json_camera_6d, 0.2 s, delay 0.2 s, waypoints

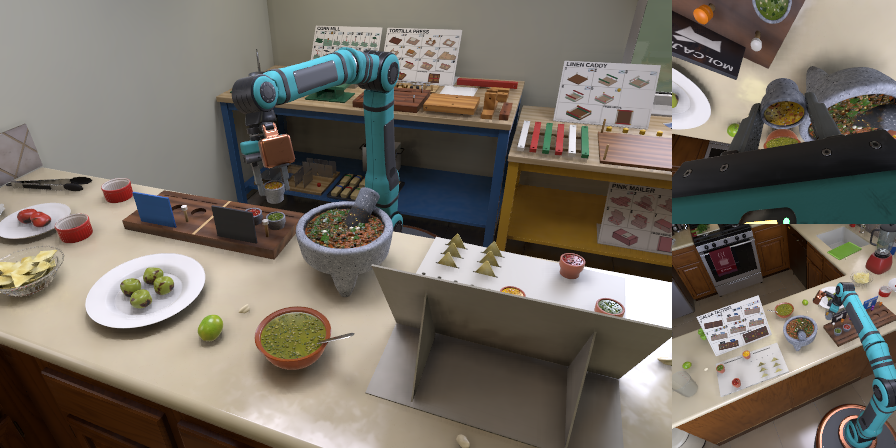R -152 -88 1185, 16 95 26, 93 -24 29, 51. Base. Camera 738, -5 -84 -54
{"arm": {"position": [-0.152, -0.088, 1.185], "rotation": [-0.335, -0.197, 0.921, 0.928, -0.238, 0.286], "gripper": 0.051}, "base": [0.000, 0.000, 0.000]}

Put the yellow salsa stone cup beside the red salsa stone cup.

{"arm": {"position": [-0.242, -0.092, 1.268], "rotation": [-0.365, -0.192, 0.911, 0.915, -0.254, 0.313], "gripper": 0.041}, "base": [0.000, 0.000, 0.000]}
